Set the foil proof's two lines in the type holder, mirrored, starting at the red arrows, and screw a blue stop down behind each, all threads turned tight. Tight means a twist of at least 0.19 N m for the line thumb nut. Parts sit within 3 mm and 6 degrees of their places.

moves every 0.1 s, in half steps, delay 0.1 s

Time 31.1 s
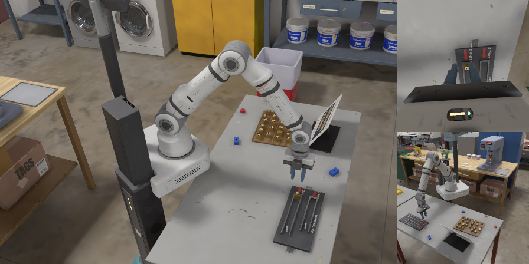C537 R580791540500600500590500457027e524661558

R516500636500504500500
R516500636500504500500
R516500636500504500500
R516500636502504501500
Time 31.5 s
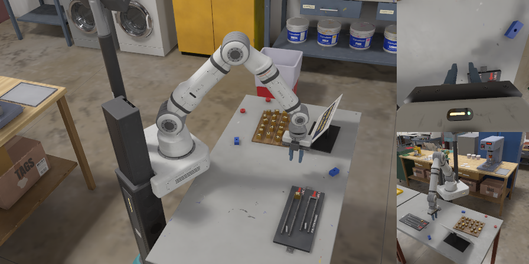C537 R584791567500600499589500454027e526659572

R518500637503504499500
R518500635503504499500
R516500636500506500500
R516500634
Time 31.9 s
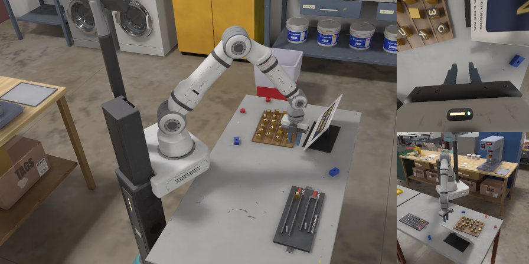C537 R588791595500600499587500452027e527661587

R517500632502504501500
R514502621503504499500
R512506603
R509514579
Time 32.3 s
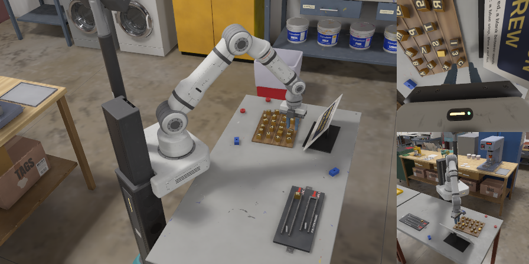C537 R591791621500600499586500449027e529665601

R508522551502502501500
R503526528
R502526513
R501522504
